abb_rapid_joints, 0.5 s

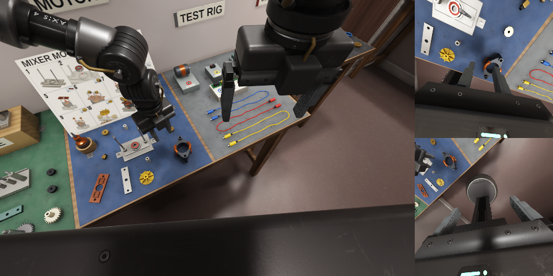R joints 137 20 -82 134 -71 47 -144, 298 -108 404, 0 0 -100, 0 -100 0, 110. L joints 108 16 -120 116 -59 5 41, 451 123 128, -1 -3 -100, 57 -82 2, 40. Torso joints 793. Base. Camera 119 -5 622, 52 -4 -85, -7 -100 0
T_ROB_R: MoveAbsJ [136.8,20.5,-81.7,134.4,-70.5,47.1,-144.0], vmax, fine, tool0;
T_ROB_R: g_MoveTo 110.0;
T_ROB_L: MoveAbsJ [107.5,16.1,-119.8,115.6,-58.8,5.4,41.5], vmax, fine, tool0;
T_ROB_L: g_MoveTo 39.8;
Set_torso [793.0];
Set_base [0.0,0.0,0.0];

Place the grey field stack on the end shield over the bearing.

T_ROB_R: MoveAbsJ [136.8,20.4,-81.7,134.4,-70.5,47.1,-144.0], vmax, fine, tool0;
T_ROB_L: MoveAbsJ [102.0,4.5,-122.0,109.3,-57.2,1.7,26.0], vmax, fine, tool0;
